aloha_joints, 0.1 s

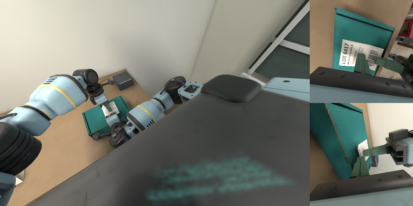R joints 79 15 -104 109 -6 -98 15, 482 -23 99, 91 -5 -42, 42 -2 91, 0. L joints 96 -4 -92 44 94 -87 -44, 537 -25 97, -21 -6 -98, -98 3 21, 0. Torso joints 476. Base. Camera 124 -43 588, 48 -35 -80, -59 -81 0
[1.670, -0.078, -1.601, 0.761, 1.644, -1.514, -0.761, 0.00, 1.380, 0.268, -1.821, 1.906, -0.106, -1.708, 0.258, 0.00, 0.476, 0.000, 0.000, 0.000]

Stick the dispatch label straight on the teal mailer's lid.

[1.664, -0.079, -1.604, 0.755, 1.640, -1.506, -0.766, 0.00, 1.382, 0.269, -1.820, 1.909, -0.106, -1.710, 0.257, 0.09, 0.475, 0.000, 0.000, 0.000]
